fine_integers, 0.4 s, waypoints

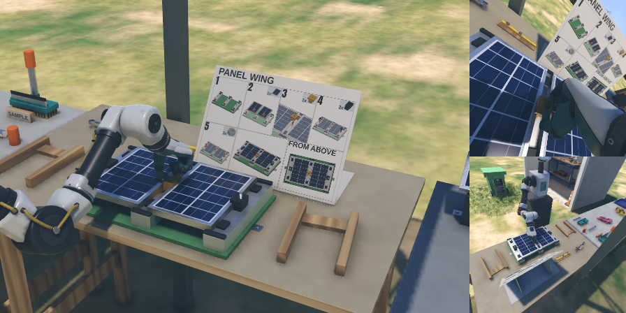R 549 -401 75, -1 -1 -100, 99 -17 -1, 8, tips 18 30 106, 18 64 108, 7 44 74, -10 40 66, -22 39 59. Base. Camera -528 -1087 811, 80 38 -47, 44 -90 2
54883,-40125,7507,-23973,-20271,233,847,1754,3041,10606,1763,6408,10808,650,4366,7392,-962,4045,6552,-2160,3910,5927,0,0,0

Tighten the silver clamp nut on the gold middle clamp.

55094,-40037,7408,-12976,-28506,5,532,1754,3341,10706,1763,6008,10807,648,4375,7412,-967,4030,6587,-2143,3912,5932,-13,9,-3
